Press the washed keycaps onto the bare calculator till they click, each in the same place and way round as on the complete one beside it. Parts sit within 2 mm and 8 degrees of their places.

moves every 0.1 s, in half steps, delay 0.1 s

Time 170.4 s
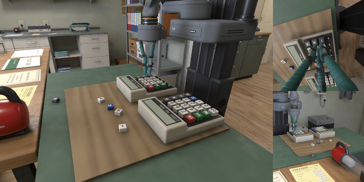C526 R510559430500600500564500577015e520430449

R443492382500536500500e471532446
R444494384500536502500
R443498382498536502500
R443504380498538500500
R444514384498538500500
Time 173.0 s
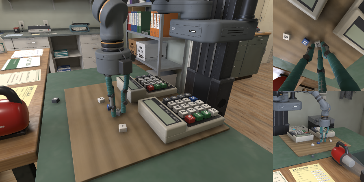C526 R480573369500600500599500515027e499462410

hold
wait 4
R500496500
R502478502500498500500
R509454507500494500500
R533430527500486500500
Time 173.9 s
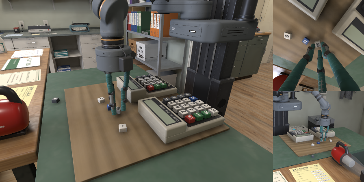C526 R480569369500600500599500516027e500460410

R559420547500476500500
R582434567502468500500
R597460579504462499500
R603482582504458499500
R605496584502456498500
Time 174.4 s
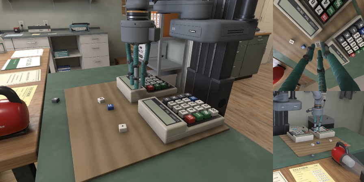C526 R500553384499600499590501543027e512441424

R608504585502458498500
R605508584502458498500
R596512575502460500500e554474517
R582516565504466499500e542476497
R554520544504476497500e524488484
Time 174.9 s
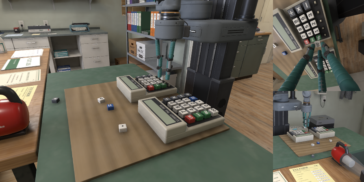C526 R527555406499600499567502574027e529430435

R528520524502484498500e511500480
R512514510502492498500e501500482
Re498498488
R502500502
hold
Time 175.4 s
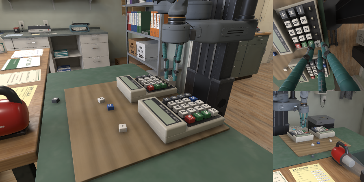C526 R533558411500600500560500580027e533429431

R500500500
hold
hold
hold
hold
R498512500500498500500
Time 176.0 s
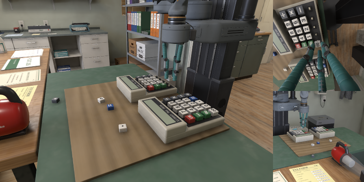C526 R533558411500600500560500580027e533429431

R498522500
R498524498
R498522498
R500514500
R500504500500500500510
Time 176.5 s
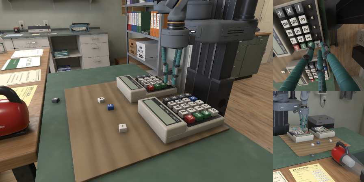C526 R533563410500600500559499581027e532433427

R500500502500500500505
hold
R500500500
hold
R500498500
hold
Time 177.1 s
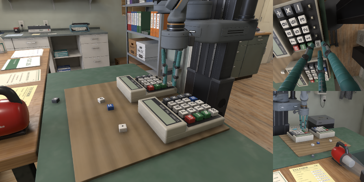C526 R533564411500600500559500581032e532433427

R500498500
R500498502500500500468
R498498502
R498500502
R498500502
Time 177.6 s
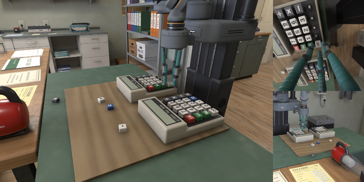C526 R533563411500600500559500581032e532433427

R499500504
R499504504
R498508502
R497510507
R495508509
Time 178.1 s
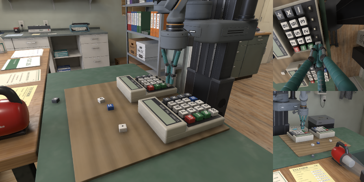C526 R532564412500600500559500581002e532433427

R497514509
R497520507
hold
hold
R495500507500502502500
